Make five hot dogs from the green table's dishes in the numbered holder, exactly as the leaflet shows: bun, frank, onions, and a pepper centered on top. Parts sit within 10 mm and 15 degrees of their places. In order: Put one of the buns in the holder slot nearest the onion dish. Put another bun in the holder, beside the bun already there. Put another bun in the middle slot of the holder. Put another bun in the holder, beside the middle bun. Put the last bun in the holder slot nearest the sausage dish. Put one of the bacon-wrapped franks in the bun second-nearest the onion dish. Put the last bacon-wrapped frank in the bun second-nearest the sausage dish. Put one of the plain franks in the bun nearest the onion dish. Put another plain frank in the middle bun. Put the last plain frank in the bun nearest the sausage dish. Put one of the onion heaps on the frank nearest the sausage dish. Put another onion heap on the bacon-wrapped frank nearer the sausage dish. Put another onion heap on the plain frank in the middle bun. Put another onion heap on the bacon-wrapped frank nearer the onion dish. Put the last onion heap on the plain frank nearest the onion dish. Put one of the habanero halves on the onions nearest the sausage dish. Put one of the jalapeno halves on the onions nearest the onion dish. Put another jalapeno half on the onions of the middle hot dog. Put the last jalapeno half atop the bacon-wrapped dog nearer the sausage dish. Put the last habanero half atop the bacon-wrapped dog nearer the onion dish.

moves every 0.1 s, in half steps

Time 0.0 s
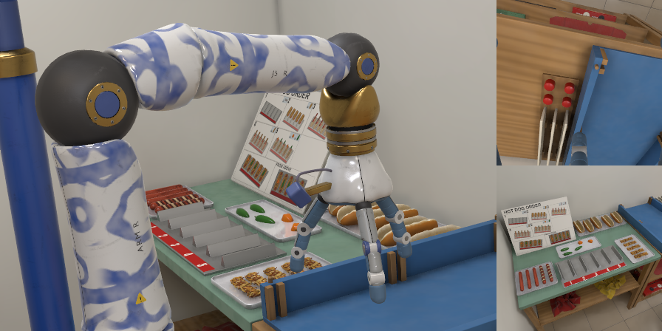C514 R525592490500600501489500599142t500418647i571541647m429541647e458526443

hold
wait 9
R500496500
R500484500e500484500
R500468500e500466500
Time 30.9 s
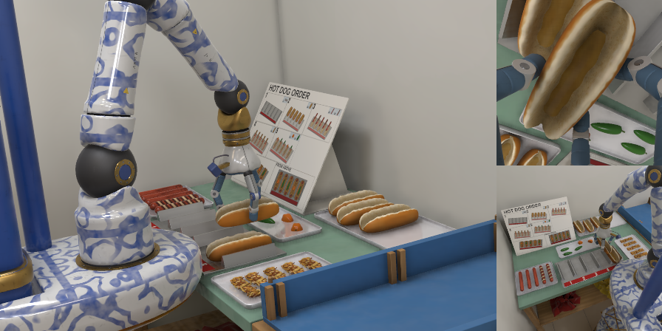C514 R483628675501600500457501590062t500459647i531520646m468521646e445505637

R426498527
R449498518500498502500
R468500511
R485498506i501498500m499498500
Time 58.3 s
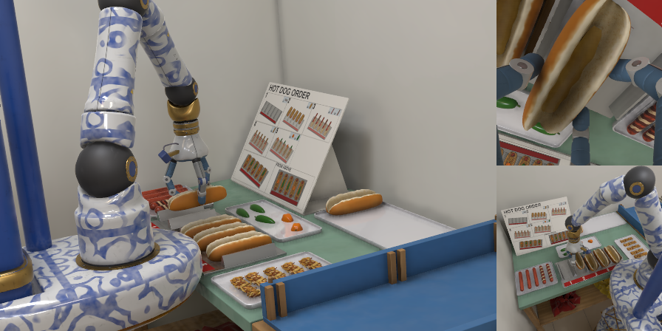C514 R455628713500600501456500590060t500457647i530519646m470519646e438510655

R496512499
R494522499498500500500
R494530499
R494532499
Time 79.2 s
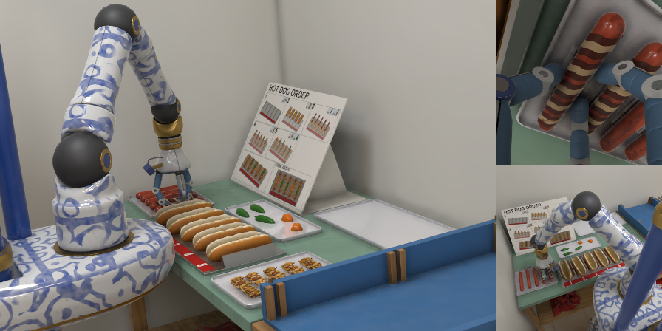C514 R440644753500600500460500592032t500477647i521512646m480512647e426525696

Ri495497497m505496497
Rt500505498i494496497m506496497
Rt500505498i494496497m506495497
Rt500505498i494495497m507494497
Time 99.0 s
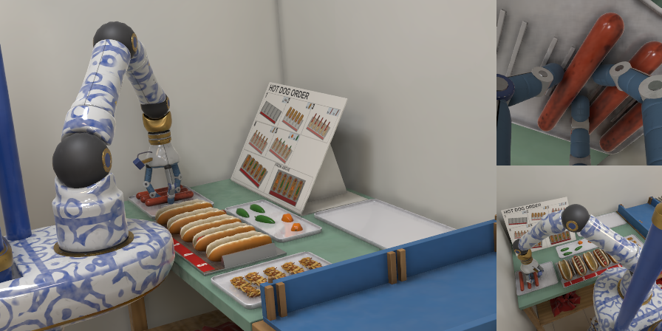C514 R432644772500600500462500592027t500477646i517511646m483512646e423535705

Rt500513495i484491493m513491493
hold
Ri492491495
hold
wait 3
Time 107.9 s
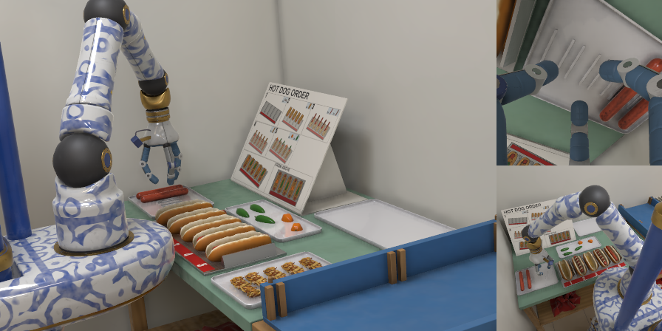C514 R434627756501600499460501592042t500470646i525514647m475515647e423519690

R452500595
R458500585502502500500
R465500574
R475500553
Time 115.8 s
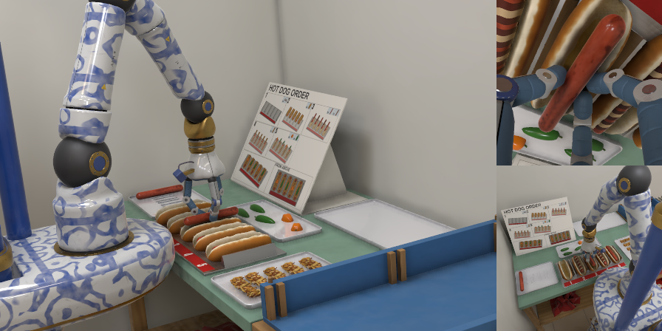C514 R465635695500600500457500590017t500479646i510510643m490510643e432506661

Rt500498499i508501501m492501502
Rt500492500i514504503m486504503
Rt500492500i515505503m485505503
Rt500492501i513504503m486504503
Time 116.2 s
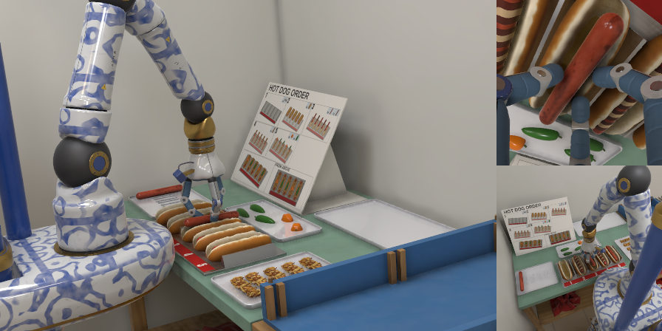C514 R464635695500600500457500590033t500475646i520512645m480513645e432506661

Ri510504502m490504502
Rt500498501i507503502m494502502
Rt500501500i505502501
hold
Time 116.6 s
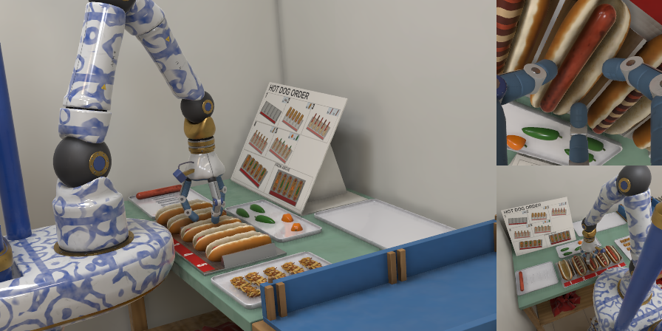C514 R464635695500600500457500590048t500470647i529516647m472516647e432506661

Ri502500501m500500501
Ri500500501
Ri499499500m501500500
Ri498499500m502500500
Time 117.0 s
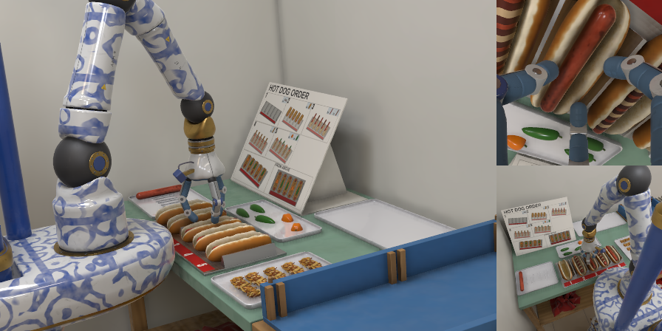C514 R464635695500600500457500590047t500471647i530516648m472515648e432506661

Ri497499499m502499499
R500500500i496499499m502499499
R500492500i496499499m502499499
R498480502i497499499
R493472514
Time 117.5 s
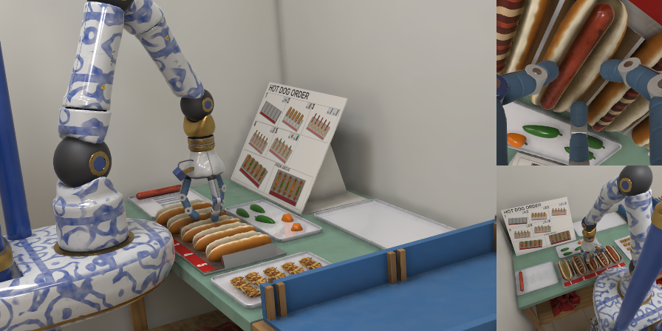C514 R464633695500600500457500590043t500471647i526515647m474515647e430505660

R484468530i499500500
R475474553
R467482569502500500500
R459490583
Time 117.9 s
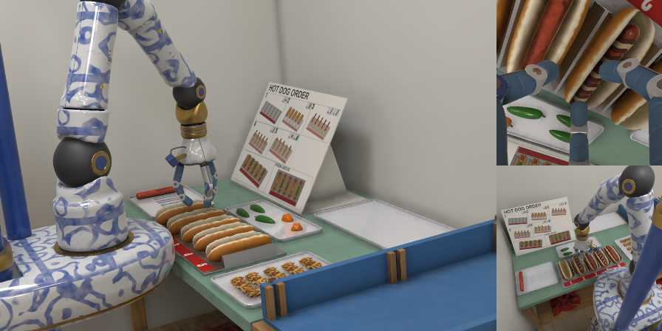C514 R459628705500600500457500590042t500471647i525515646m475514647e427505661

R455496590502502502500
R454500595
R454500595504502501500
R453500593
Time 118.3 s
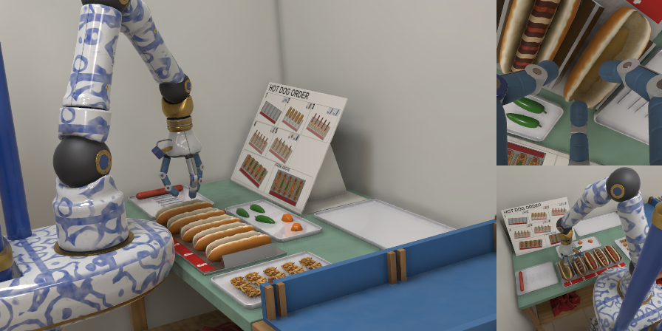C514 R451627723500600501458499591042t500471647i525515647m475514647e427508670

R453498593
R456498594504500501500
R455500592504502501500
R453500593
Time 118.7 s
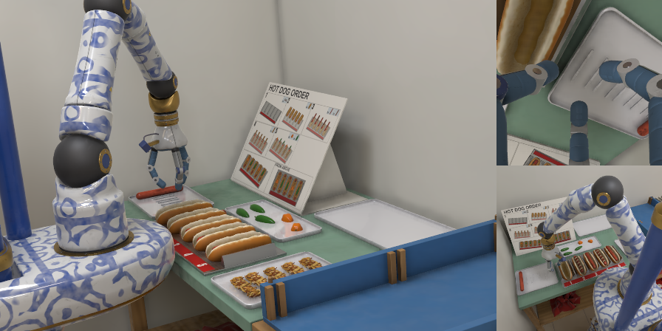C514 R439627746499600503459497591042t500471647i525515647m475514647e425513682

R453500593504500501500e482534555
R455500592504500501500
R453498593504502501500
R454498595
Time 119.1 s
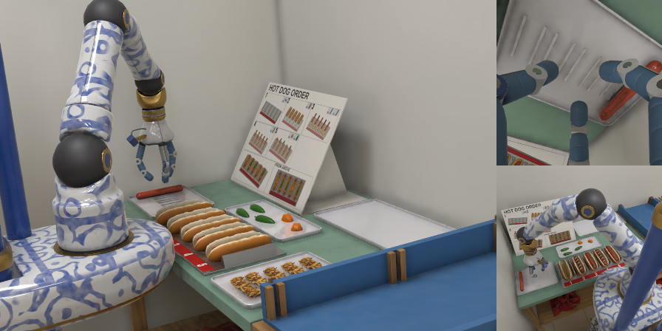C514 R429627766498600504460496591042t500471647i525515647m475514647e422522694

R455500592
R459500583504500501500
R467500569
R476500549504500499500
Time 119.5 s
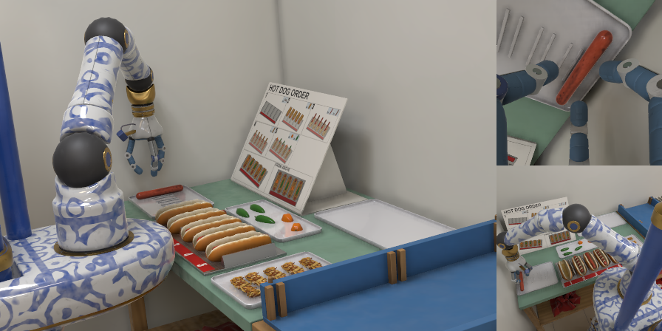C514 R420626784497600505460495591042t500471647i525515647m475514647e418533705

R485500532504502499500
hold
R499498504
hold
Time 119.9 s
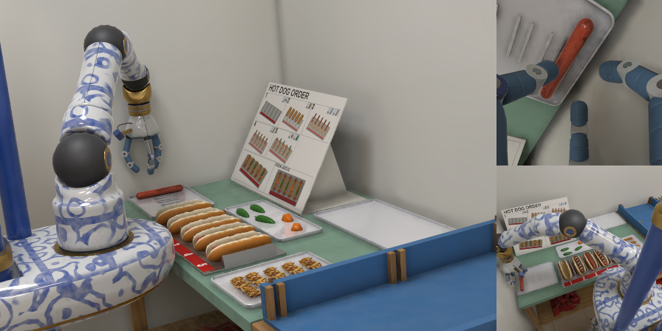C514 R418626788498600506461493592042t500471647i525515647m475514647e417536707

hold
R504508501
R509518502
R513536505
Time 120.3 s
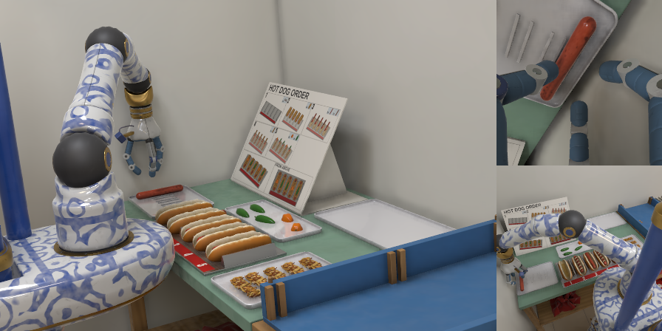C514 R419629788498600506461493592042t500471647i525515647m475514647e417537708

R518548508
R520554508
R516554507500502502500
R511546504
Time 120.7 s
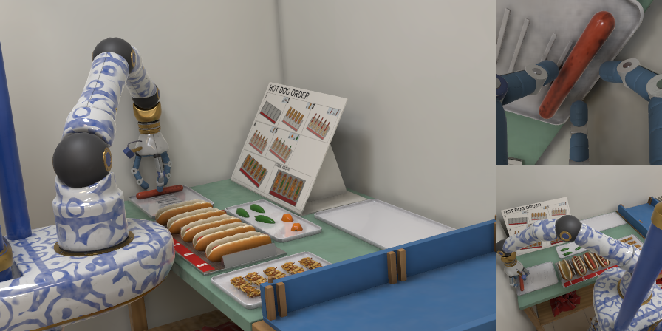C514 R423641790497600506462493592042t500471647i525515647m475514647e420544712

R507534503
R502520500
R500512498
Ri501501500
Rt500501501i498499500m502499500
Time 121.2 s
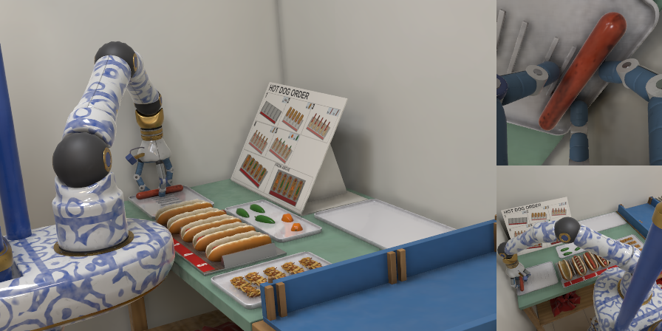C514 R424644790497600506462493592041t500472646i524514646m475514646e421546713

Rt500506501i493496500m507496500
Rt500503501i498499500m502499500
Rt500505499i493496498m507496498
Rt500507498i491494496m510494496
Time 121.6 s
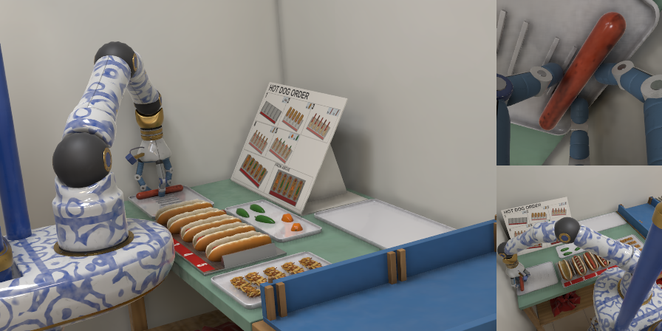C514 R424644790497600506462494592034t500475646i521512647m478513647e420546713

Rt500505498i494496497m507496497
Ri495496498m505496498
Rt500502499i496496498m503496498
Rt500503499i495495497m504495497
Rt500504499i494495497m505495497
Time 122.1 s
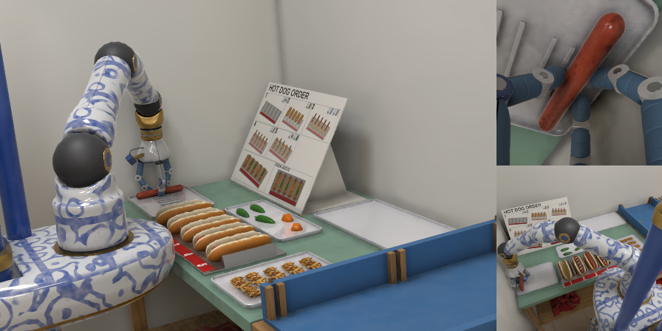C514 R423644790497600506462493592024t500478644i516511645m484511645e420547713

Rt500505499i494494497m506494497
Rt500506498i493494496m507493496
Rt500508498i492493496m508492496
Rt500509497i491492495m508492495
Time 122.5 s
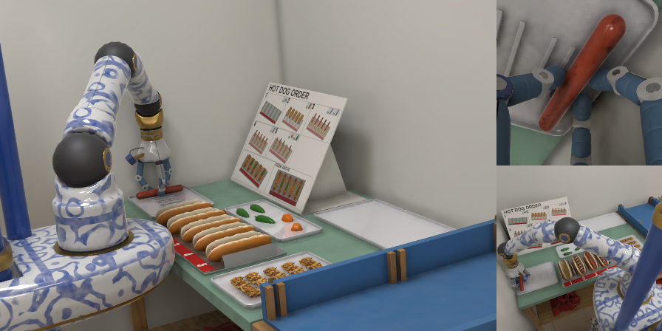C514 R423644790497600506462493592022t500478644i513511644m487511644e420547713

hold
hold
R498502500
R498494500t500509497i496493497m505494497
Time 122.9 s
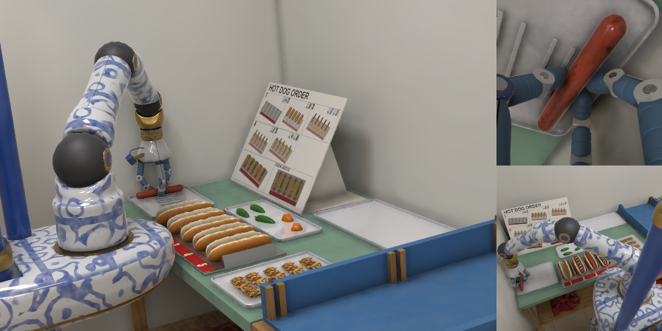C514 R423644790497600506462493592018t500479644i510510643m489510643e421546713

R498478500
R500462500
R503448495
R506442488
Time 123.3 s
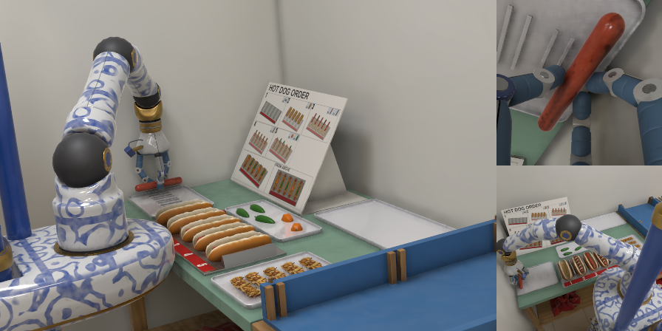C514 R423637790497600507462493592017t500478645i511509643m489509643e421543711

R511450469
R519462450498498498500
R531476427
R537488412496498499500
